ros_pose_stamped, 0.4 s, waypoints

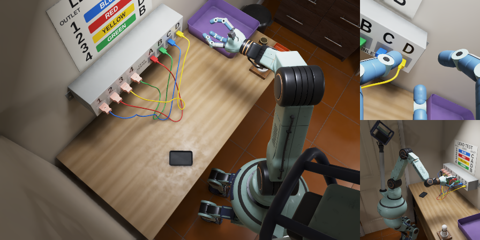R 359 -475 1156, 95 -29 -12, -29 -96 0, 50, tips 0 -33 147, 29 17 146, -29 17 146. Base. Camera 267 280 1978, 9 -38 -92, -94 -33 4
pose: {position: {x: 0.3588, y: -0.4750, z: 1.1565}, orientation: {x: 0.741, y: -0.111, z: 0.655, w: 0.095}}
gripper: {position: 0.0503}
thumb: {thumb_x: 0.0000, thumb_y: -0.0329, thumb_z: 0.1469}
index: {index_x: 0.0290, index_y: 0.0165, index_z: 0.1464}
middle: {middle_x: -0.0288, middle_y: 0.0166, middle_z: 0.1463}
base: {forward: 0.0000, left: 0.0000, turn_left: 0.000}

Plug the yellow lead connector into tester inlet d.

finished: true
